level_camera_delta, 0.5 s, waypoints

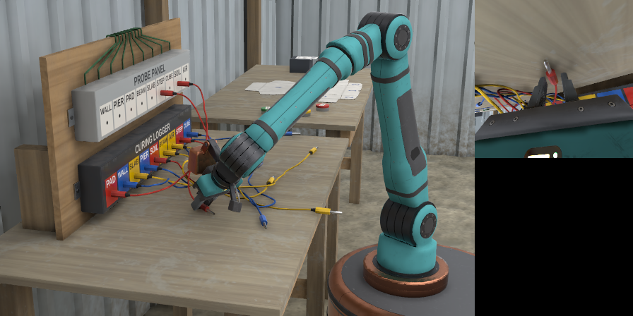R -96 618 1600, -46 72 52, -75 0 -67, 29. Camera 637, 0 30 95, 100 1 0

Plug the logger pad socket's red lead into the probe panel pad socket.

R500500500500500500488
